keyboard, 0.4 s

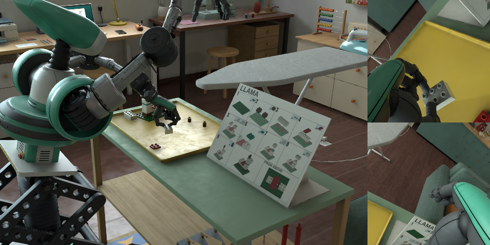R 87 272 1612, -1 100 0, 88 1 47, 96, tips 15 -12 123, 21 106 124, 4 106 125, -13 107 122, -28 104 102. L -66 710 1660, 0 100 1, -97 1 -24, 7, tips 18 -30 107, 18 -62 108, 6 -44 66, -10 -40 58, -21 -40 53. Base. Camera 1536, 0 38 92, 100 0 0

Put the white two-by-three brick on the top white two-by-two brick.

L> a29 r23 w74 e16 x7 thumb -1 0 -1 middle 0 -1 -1 ring 0 -1 -1 little 0 -1 -1
